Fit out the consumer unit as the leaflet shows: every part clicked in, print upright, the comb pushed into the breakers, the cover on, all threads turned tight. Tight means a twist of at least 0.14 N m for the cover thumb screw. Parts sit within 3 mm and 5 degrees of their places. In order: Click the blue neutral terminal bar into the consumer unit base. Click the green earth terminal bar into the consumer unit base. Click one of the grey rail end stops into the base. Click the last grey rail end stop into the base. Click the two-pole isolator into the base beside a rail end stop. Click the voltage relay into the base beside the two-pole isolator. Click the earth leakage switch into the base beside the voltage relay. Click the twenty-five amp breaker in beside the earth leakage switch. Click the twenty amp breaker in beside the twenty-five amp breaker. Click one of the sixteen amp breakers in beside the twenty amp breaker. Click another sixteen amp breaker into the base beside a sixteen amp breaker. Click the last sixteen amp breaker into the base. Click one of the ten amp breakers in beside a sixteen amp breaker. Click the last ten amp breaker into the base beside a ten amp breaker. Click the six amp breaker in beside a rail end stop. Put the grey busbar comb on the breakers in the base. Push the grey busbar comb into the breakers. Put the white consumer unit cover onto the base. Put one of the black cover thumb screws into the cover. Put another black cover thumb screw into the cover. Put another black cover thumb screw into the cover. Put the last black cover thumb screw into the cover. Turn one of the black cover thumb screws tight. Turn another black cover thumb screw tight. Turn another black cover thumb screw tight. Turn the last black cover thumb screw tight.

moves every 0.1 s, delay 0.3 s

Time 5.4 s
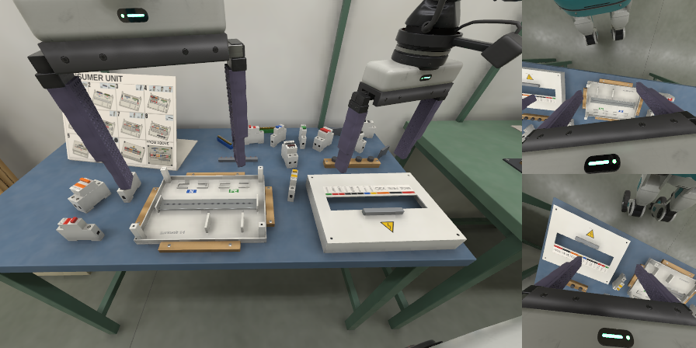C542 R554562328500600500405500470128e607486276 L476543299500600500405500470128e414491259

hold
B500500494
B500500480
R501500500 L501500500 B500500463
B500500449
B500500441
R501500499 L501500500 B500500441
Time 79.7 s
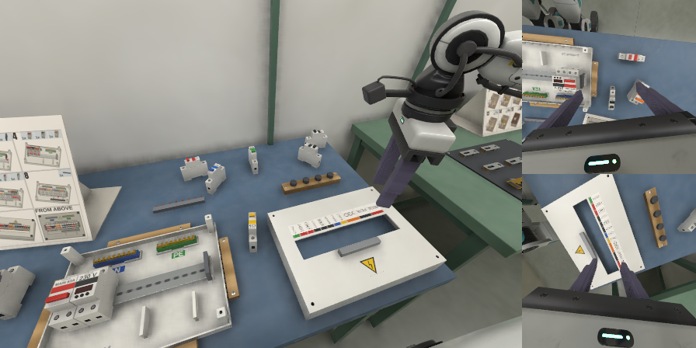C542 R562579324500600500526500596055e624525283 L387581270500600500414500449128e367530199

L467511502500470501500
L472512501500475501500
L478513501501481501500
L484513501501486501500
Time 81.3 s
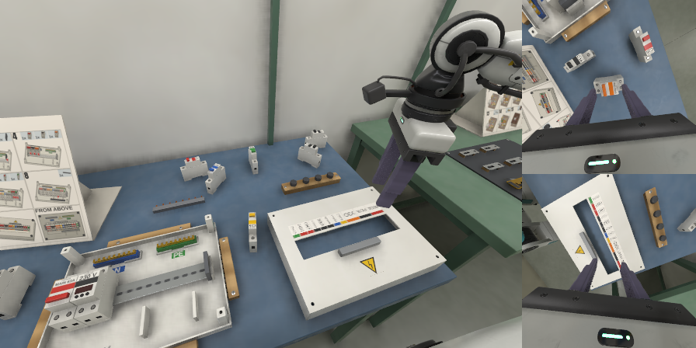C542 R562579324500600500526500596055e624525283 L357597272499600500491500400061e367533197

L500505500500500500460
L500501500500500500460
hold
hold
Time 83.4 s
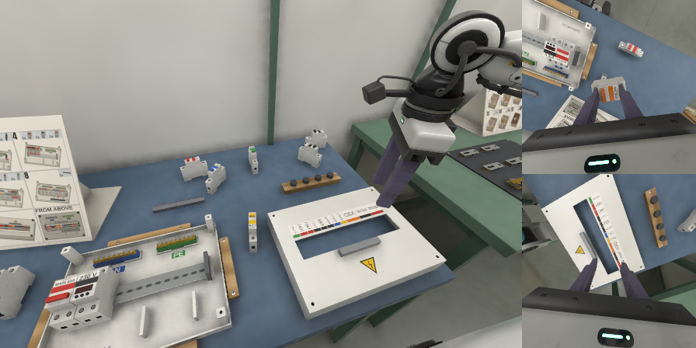C542 R562579324500600500526500596055e624525283 L378577277501600501427501432044e367528204

L538499510500539499500
L538499510500538499500
L538500510500538499500
L538500510500539498500e508492528
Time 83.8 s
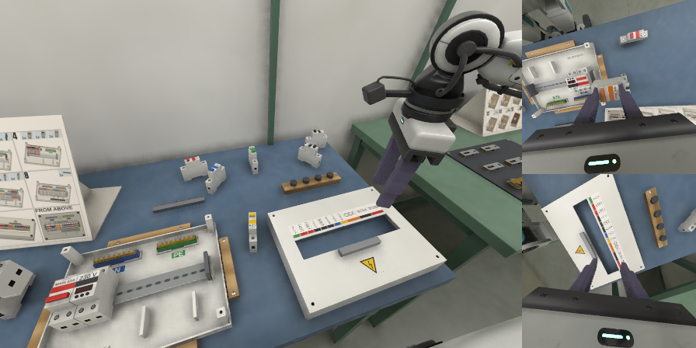C542 R562579323500600500526500596055e624525283 L393577281503600501402503479044e368525212

L538499510499539498500e510491530
L537499509499538499500e512493532
L537501509500538499500e513495531
L534507508500535499500
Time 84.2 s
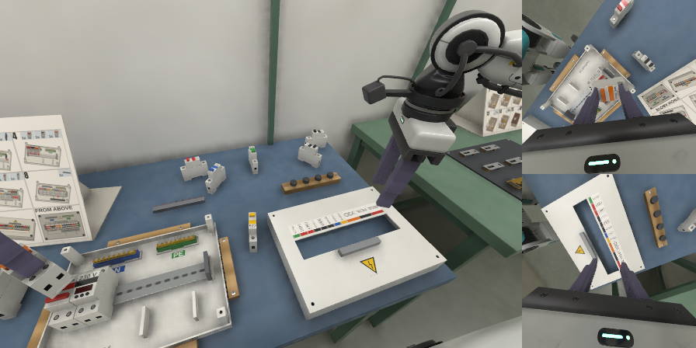C542 R562579323500600500526500596055e624525283 L412577286504600498411505545044e371522224

L528514506500530499500
L517526503500521499500
L507535499500513500500
L501534497500506500500
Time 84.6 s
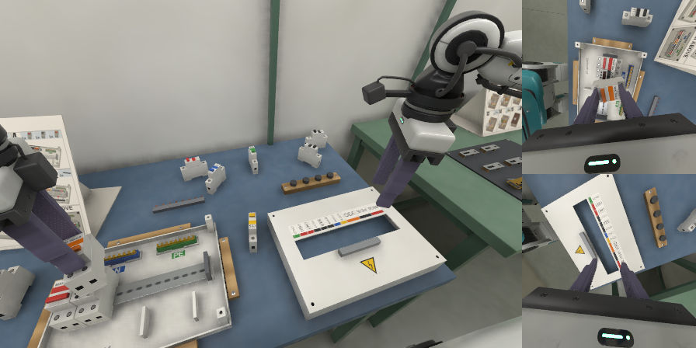C542 R562579324500600500526500596055e624525283 L428579290503600494450506586044e376520238

L498528497
L497519498
L498510499e499500498
L499504499e500498499
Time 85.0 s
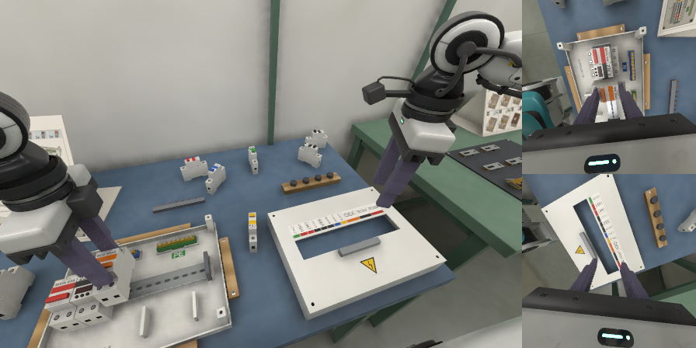C542 R562579323500600500526500596055e624525283 L433592290502600494472507596044e378526243

hold
hold
hold
L499502499
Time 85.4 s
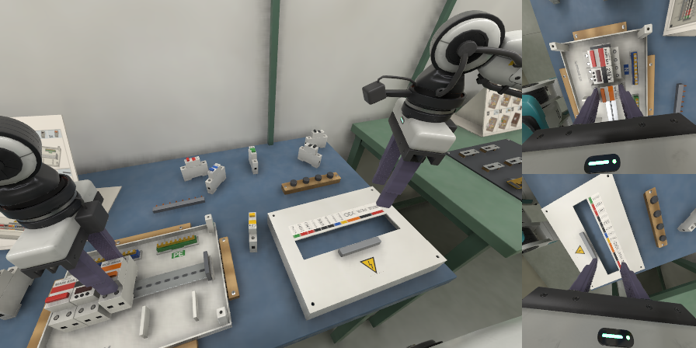C542 R562579323500600500526500596055e624525283 L432598290502600494471507596044e377528242

L498504498499501499500
L498503497
L499502497501500500500
L500502496504500501500
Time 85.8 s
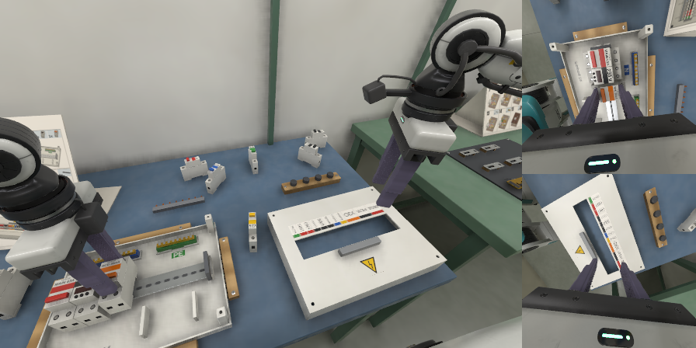C542 R562579324500600500526500596055e624525283 L432599289502600494472507596044e376528242

L501503496506500502500
L501506498
L500509500501500500500
L500513500
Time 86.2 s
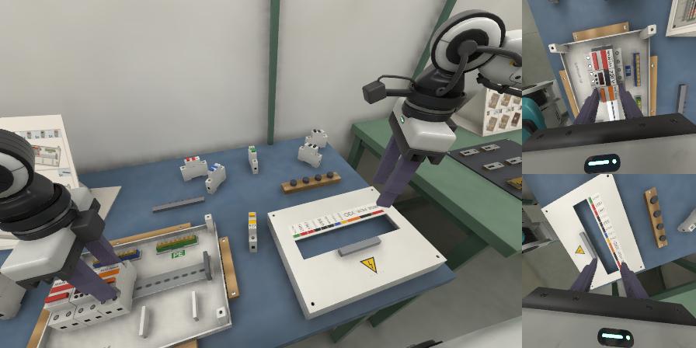C542 R562579323500600500526500596055e624525283 L431600288502600497472503596044e375529239

L500516500
L500516500
hold
L499511500
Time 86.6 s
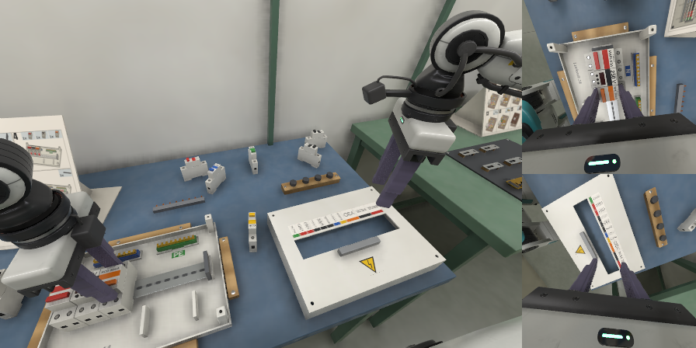C542 R562579324500600500526500596055e623525283 L431601288500600500472500596044e374529239

L500505500
L500501500
L500498500
L500497500
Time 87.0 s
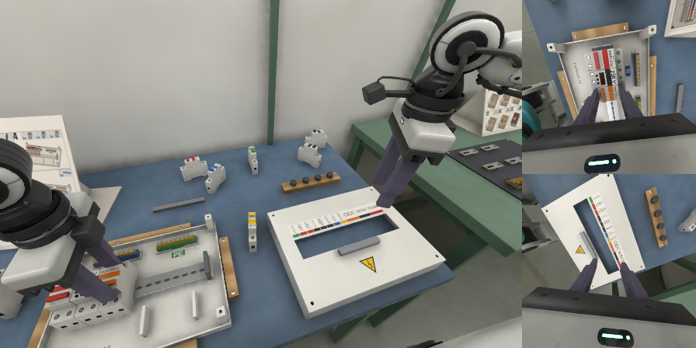C542 R562579324500600500526500596055e623525283 L431601288500600500472500596044e374529239

hold
hold
L500498501
L500500501499500499511
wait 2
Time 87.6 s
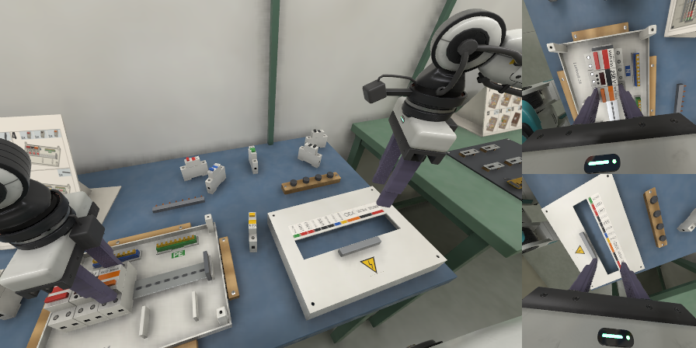C542 R562579323500600500526500596055e624525283 L432601287500600500472500596044e375529238

hold
hold
hold
L500499499500500500500
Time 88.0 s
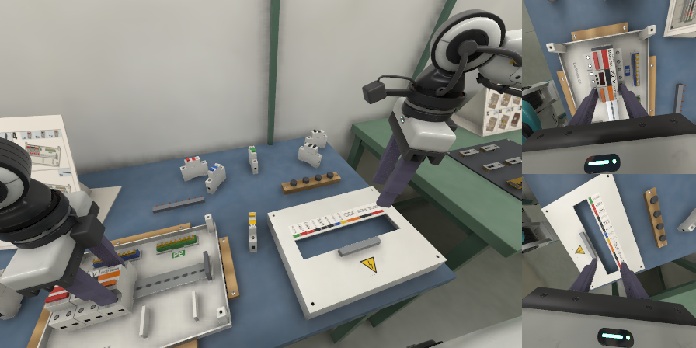C542 R562579324500600500526500596055e624525283 L432601288501600500472500596055e375529238

L501492500500499500500
L502484501500497500506
L509478504500489500500e506486508
L516476508500479500500
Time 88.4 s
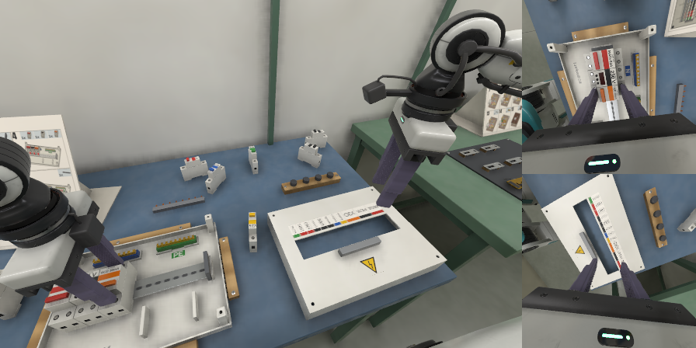C542 R562579323500600500526500596055e624525283 L432600288501600500472501596055e375529238

L523484513500469500500
L529493516500461500500
L531498517500458500500e523490529
L531500517500458500500e524489527
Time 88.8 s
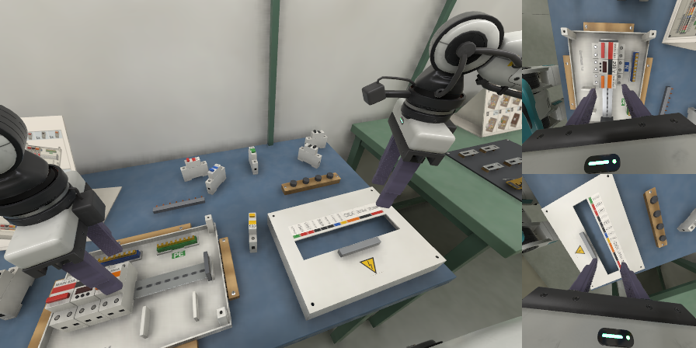C542 R562579324500600500526500596055e624525283 L437591290501600500450500586061e377524242

L531500516500458500500e526490526
L531500516500458500500
L531500517500458499500
L531500517500458499500
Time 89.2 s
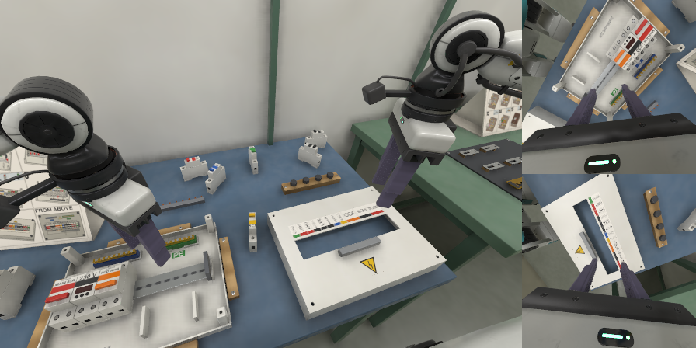C542 R562579323500600500526500596055e624525283 L451590298500600500408500539061e387520254

L531500517501458500500
L532500517501458500500e532491518
L532500517500458500500
L531500517500458500500
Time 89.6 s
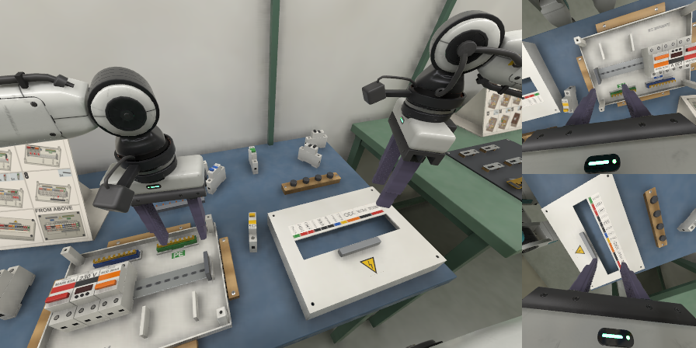C542 R562579324500600500526500596055e624525283 L465590305500600500403500475061e399517265

L531500516501458499500
L530500516501459499500e531495510
L527500515501463500500
L524501513501468500500
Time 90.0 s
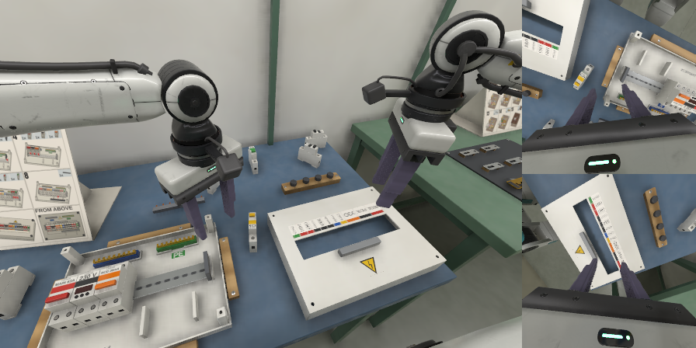C542 R562579323500600500526500596055e624525283 L479590313499600499438499421061e414514273

L519503510501474499500
L514505508501480499500
L509507505500488500500
L505507502500494500500
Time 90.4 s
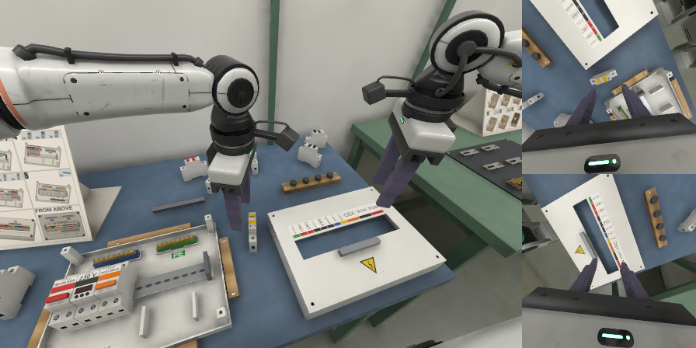C542 R562579323500600500526500596055e624525283 L490590319500600500488500401061e428513277

hold
hold
L500500501
L500500501
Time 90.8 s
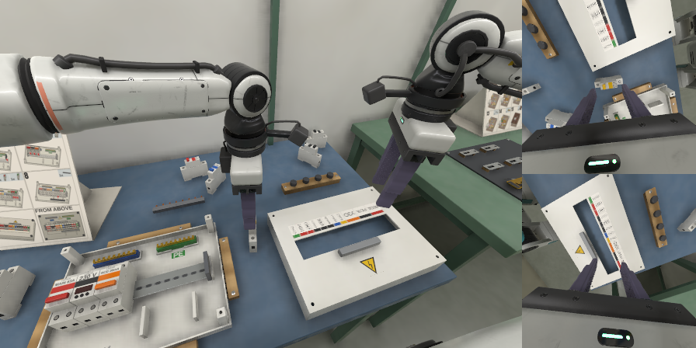C542 R562579323500600500526500596055e624525283 L494593321500600499505499400061e433515278

L500501500
L500507500
L501514500
L501519499
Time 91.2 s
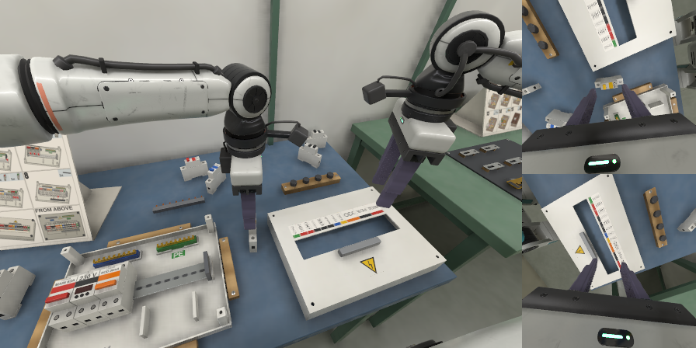C542 R562579323500600500526500596055e624525283 L494593321500600500505500400061e433515278

L500520499e501507502
L500516500e501504501
L500510500501500500460
L500505500501500500460
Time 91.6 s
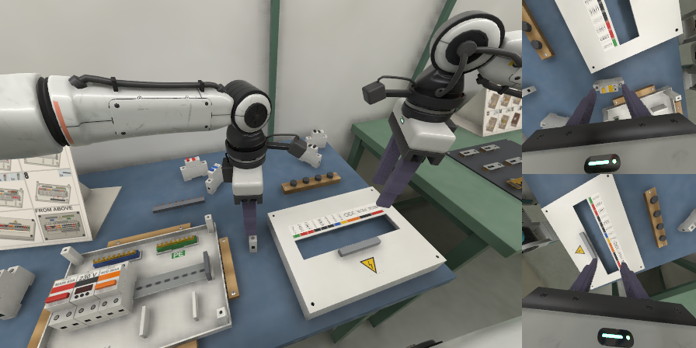C542 R562579323500600500526500596055e624525283 L494599321500600500505500400061e433518279

L500502500500500500460
L500500500
L500499500500500500460
L500499500500500500490
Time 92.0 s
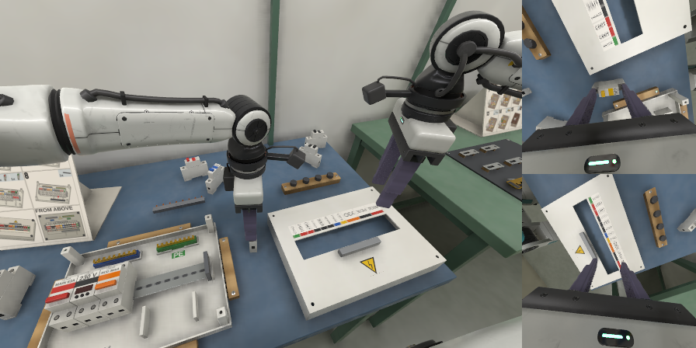C542 R562579324500600500526500596055e624525283 L494603321500600501505501400061e433519280

L500499500500500499490
L500494500500500499490
L499487500500501500500
L496477498500506501500
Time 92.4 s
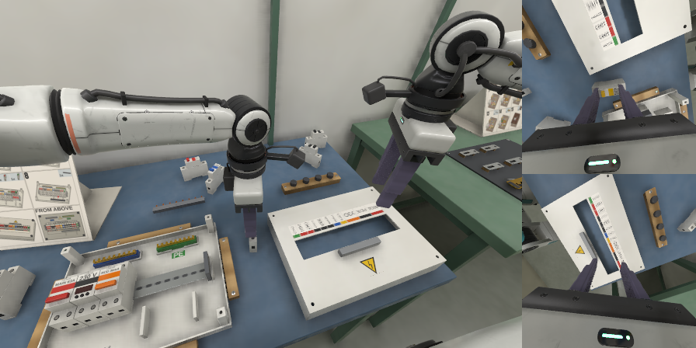C542 R562579323500600500526500596055e624525283 L494603321500600500505500400044e433520280

L492469496500513500500
L485469492500524500500
L478475488500535500500e474488490
L474484487501542500500e469493489
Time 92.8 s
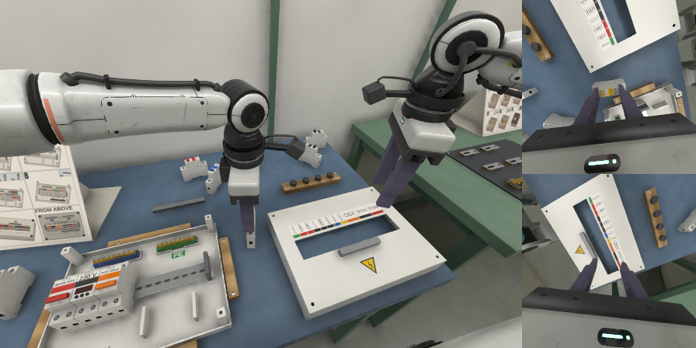C542 R562579323500600500526500596055e624525283 L493596320500600501498501400044e432517279

L472492485500545500500e467501489
L471497485500546500500e467505488
L472499485500546499500e468507487
L472500485500546499500e470509487
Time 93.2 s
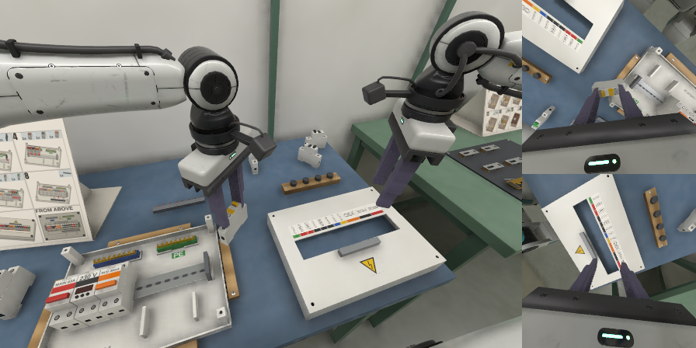C542 R562579324500600500526500596055e624525283 L483586315501600502445502417044e421512274

L471500485500546500500e471509486
L471500486500546500500e473509485
L472500486499546500500e474511484
L472500485499546500500e477510484
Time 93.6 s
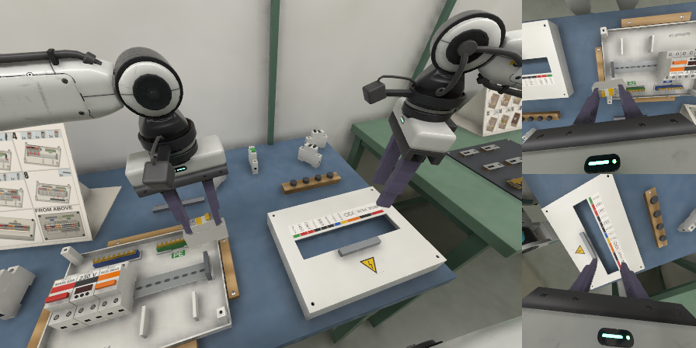C542 R562579323500600500526500596055e624525283 L472586309504600501406504465044e406515268

L472500485499546499500e478508483
L471502485499546499500e479508482
L471505485499544500500
L474511486499539500500
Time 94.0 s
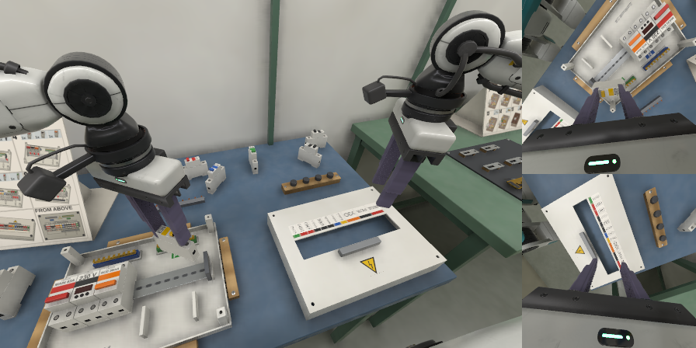C542 R562579323500600500526500596055e624525283 L457586302505600498410505543044e394520261

L477515487499533500500
L482518489500523500500
L487519491500514500500
L492516495499507500500
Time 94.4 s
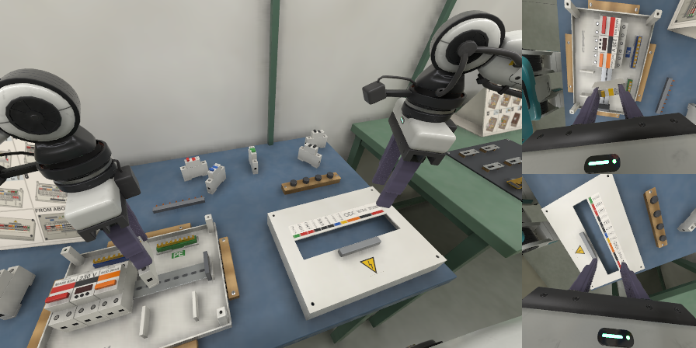C542 R562579323500600500526500596055e624525283 L445589295503600494453507588044e385524253

L496511498499503500500
L498505499
hold
L500500500
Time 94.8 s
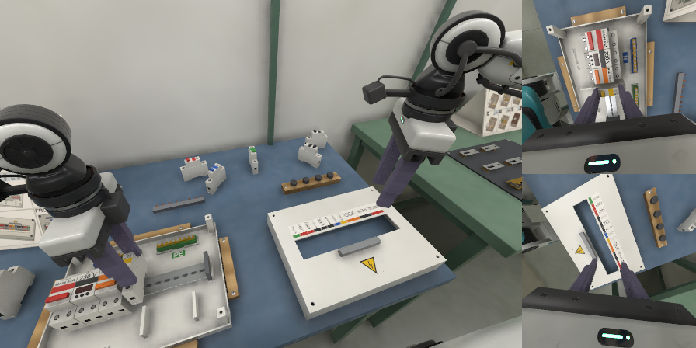C542 R562579324500600500526500596055e624525283 L440596292502600493471507595044e381530249

hold
L500500500
L499503498501500500500
L498506497
L498505497
L499502497
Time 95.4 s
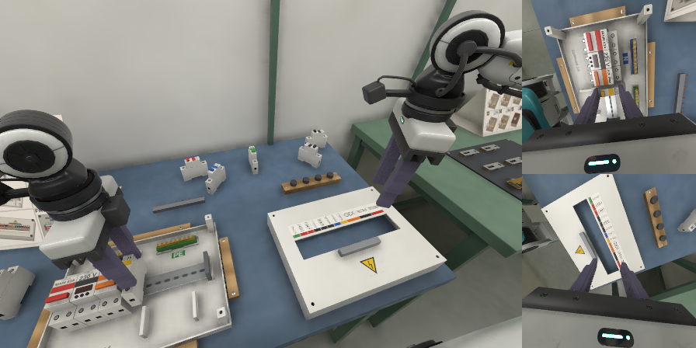C542 R562579323500600500526500596055e624525283 L440598292502600493471507596044e380530248

L500502497503500501500e498495496
L501503497506500502500e496497494
L501505498505500502500
L500508500
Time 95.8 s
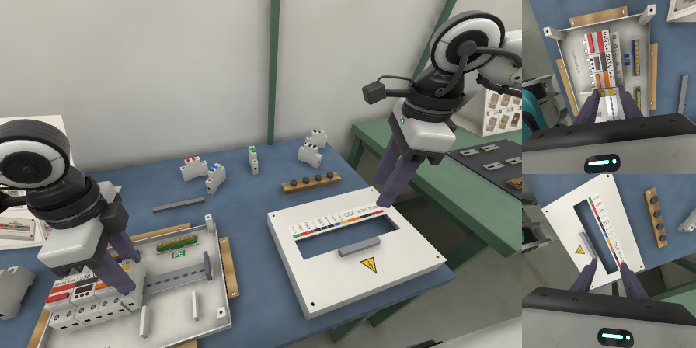C542 R562579323500600500526500596055e624525283 L439600291502600494472507596044e379531247

L500511500
L499513501
hold
hold
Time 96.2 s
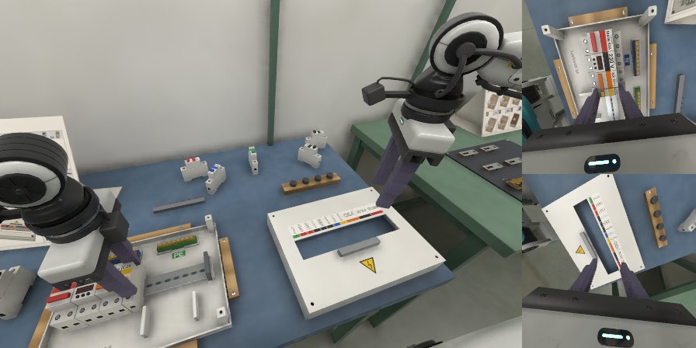C542 R562579324500600500526500596055e624525283 L439601290500600500471500596044e378531246

L500508500
L500504500
L500501500
L500498501
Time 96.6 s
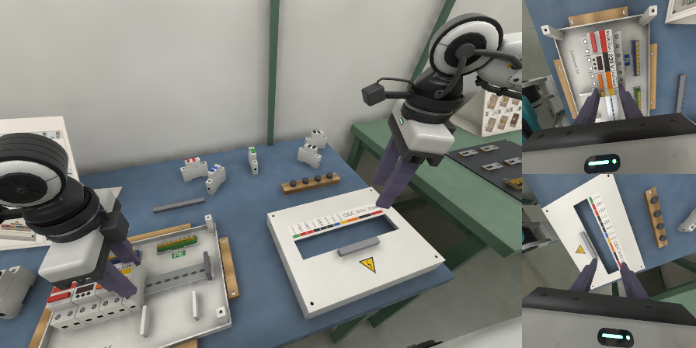C542 R562580324500600500526500596055e623525283 L439601290500600500471500596044e378531246

L500497501
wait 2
L500499501
L500500501500500499511
hold
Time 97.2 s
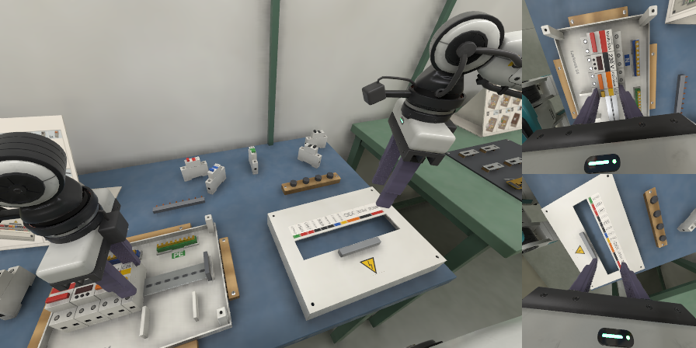C542 R562579323500600500526500596055e624525283 L439601290500600500471500596044e378531245

hold
hold
L500499499
L499493498500500500500
L495485497
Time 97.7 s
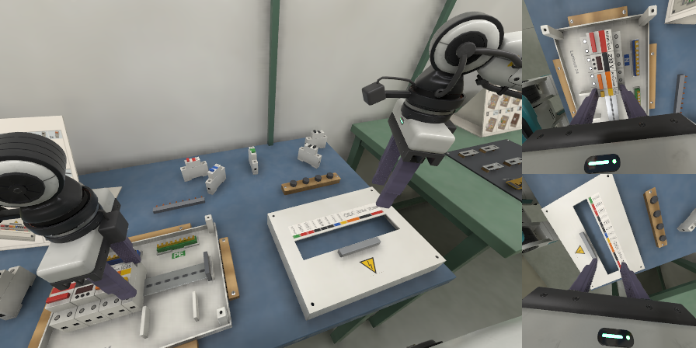C542 R562579324500600500526500596055e624525283 L439601290500600500471500596055e378531245

L484480493
L471478488
L459480482e483492459
L452482479
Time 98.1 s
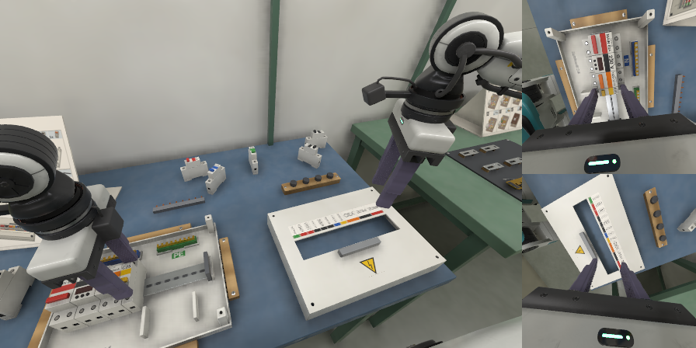C542 R562579323500600500526500596055e624525283 L438598289501600500471500596055e378530244

L450483478
L452484479
L457486481499500501500
L462488484
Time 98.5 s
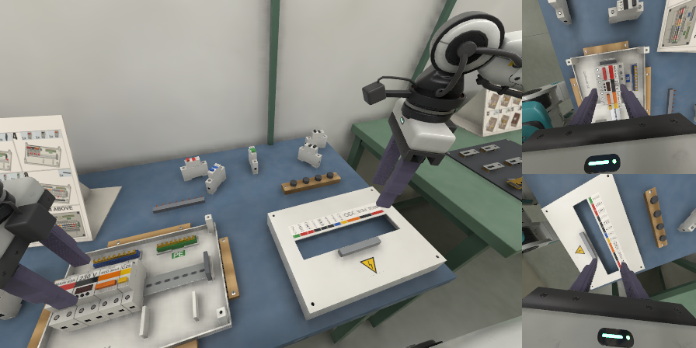C542 R562579323500600500526500596055e624525283 L421588282501600501471500596055e370527226

L470490487
L477492490
L484495494
L491497497
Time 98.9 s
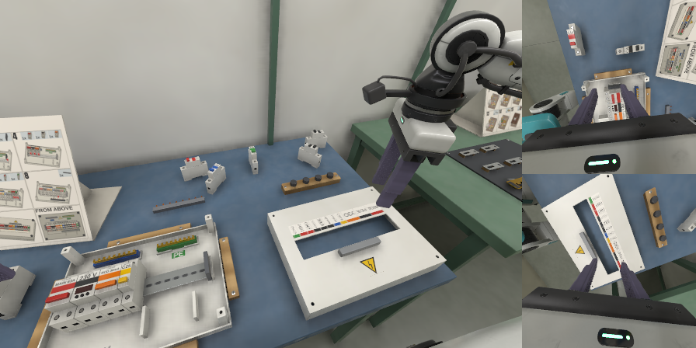C542 R562579324500600500526500596055e624525283 L402582274501600501471500596055e367530208

L496499498
hold
hold
hold
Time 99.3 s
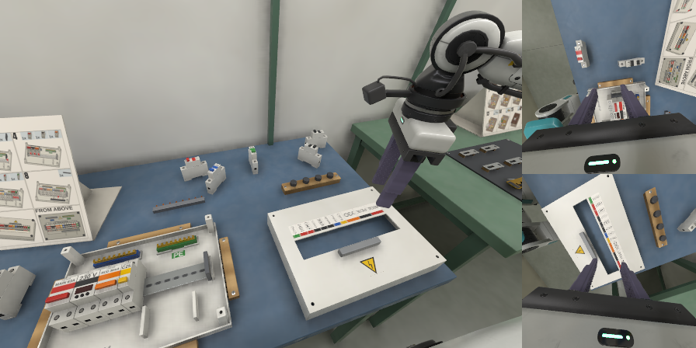C542 R562579324500600500526500596055e624525283 L394579270501600500472500596055e367531203

B500500504
L500500500 B500500516
B501500532
R499500500 L499500499 B501500547
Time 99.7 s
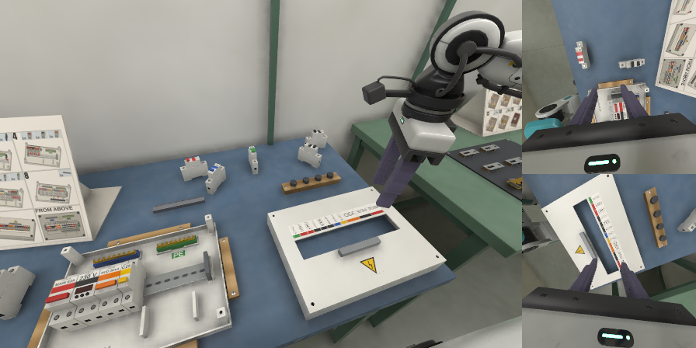C542 R562579323500600500526500596055e624525283 L394579270500600500471500596055e367531203

R498500501 B501500558
B501500564
B501500566
L500500500 B501500562
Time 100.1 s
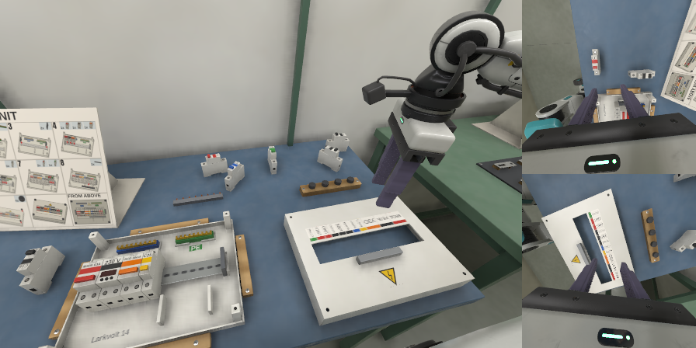C542 R562579324500600500526500596055e625525280 L394579270500600500471500596055e367531206

B501500555
B501500543
B501500528
R501500500 B500500512
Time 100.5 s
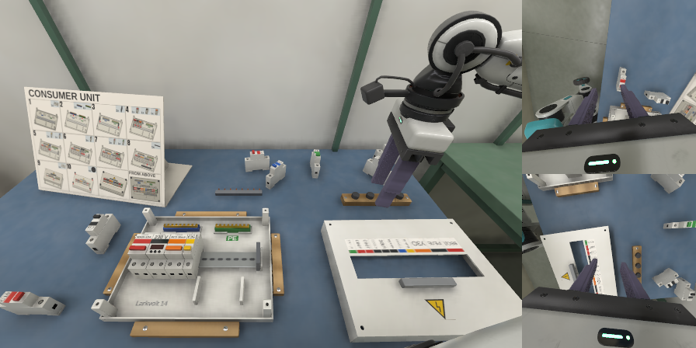C542 R562579324500600499526500596055e625525281 L394579270500600500471500596055e367531205

R502500499 L501500501
hold
R500500500
hold
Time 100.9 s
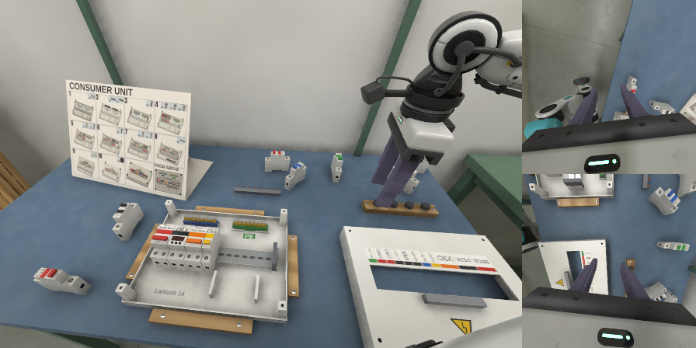C542 R562579324500600499526500596055e624525283 L394579270500600500471500596055e367531202

hold
hold
R495501506500502500500
R489502514500505500506
R480505526500508500500
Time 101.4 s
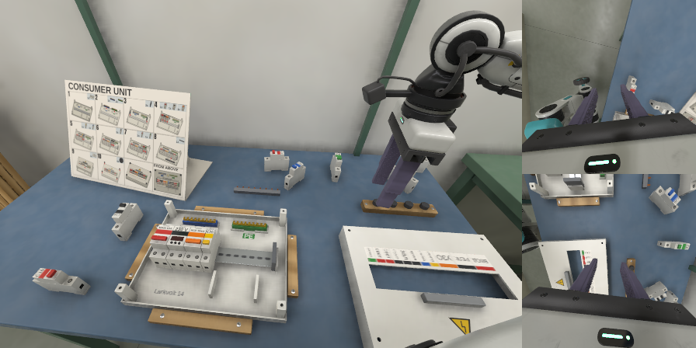C542 R562579323500600500526500596055e624525283 L394579270500600500471500596055e367531203

R473507537500512500500
R468507544500514500500
R465508547501515500500e459488534
R464509547501516500500e455490532
